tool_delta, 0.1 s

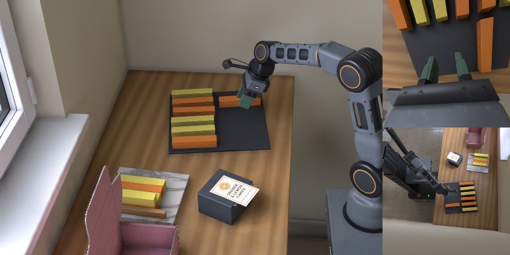R 102 1191 1658, -41 91 0, -1 0 100, 38. Camera 1292, -3 61 79, 100 6 0

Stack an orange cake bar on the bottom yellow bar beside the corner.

R472546497500501498500
